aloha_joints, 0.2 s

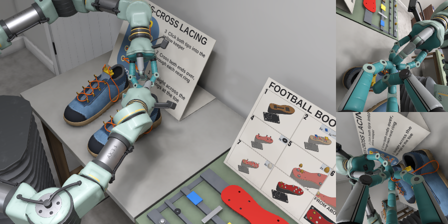R joints 91 34 -82 89 -67 47 -23, 583 26 197, 16 90 -41, -53 -27 -81, 11, tips 0 -13 147, 12 7 147, -12 7 147. L joints 105 32 -100 71 -52 75 -95, 588 47 197, -4 -80 -60, -18 -58 79, 10, tips 0 -28 100, 5 -2 143, -6 -2 143. Torso joints 199. Base. Camera 533 -887 1000, 10 71 -70, 99 -14 0
[1.829, 0.556, -1.742, 1.236, -0.905, 1.316, -1.667, 0.07, 0.000, -0.028, 0.100, 0.005, -0.002, 0.143, -0.006, -0.002, 0.143, 1.590, 0.593, -1.431, 1.562, -1.162, 0.818, -0.399, 0.08, 0.000, -0.013, 0.147, 0.012, 0.007, 0.147, -0.012, 0.007, 0.147, 0.199, 0.000, 0.000, 0.000]

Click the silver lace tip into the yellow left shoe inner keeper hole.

[1.829, 0.556, -1.742, 1.236, -0.905, 1.316, -1.667, 0.10, 0.000, -0.028, 0.100, -0.009, -0.002, 0.134, 0.008, -0.001, 0.136, 1.590, 0.593, -1.430, 1.562, -1.162, 0.818, -0.399, 0.00, 0.000, -0.006, 0.146, 0.004, 0.003, 0.144, -0.004, 0.002, 0.144, 0.199, 0.000, 0.000, -0.001]
